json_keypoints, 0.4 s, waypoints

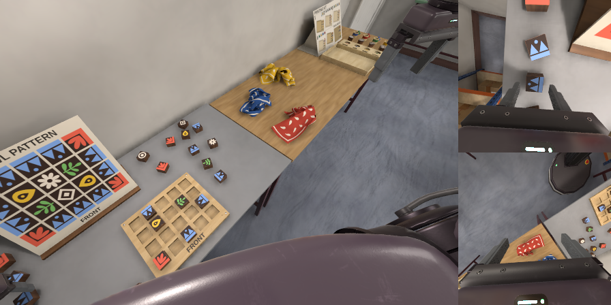R 396 -498 1283, 0 0 -100, 0 100 0, 110. L 264 563 852, 0 0 -100, 58 -81 0, 60. Base. Camera 124 -20 1516, 56 -17 -81, -28 -96 0
{"right": {"points": [395.9, -498.3, 1403.2, 395.5, -563.2, 1283.1, 395.6, -433.2, 1283.2]}, "left": {"points": [264.1, 562.8, 971.7, 287.0, 530.4, 851.6, 240.6, 595.3, 851.7]}, "base": [0.0, 0.0, 0.000]}

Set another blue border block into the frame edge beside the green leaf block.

{"right": {"points": [395.5, -498.5, 1403.3, 395.2, -563.4, 1283.2, 395.3, -433.4, 1283.3]}, "left": {"points": [263.4, 562.0, 955.4, 286.4, 529.7, 835.3, 239.9, 594.5, 835.5]}}
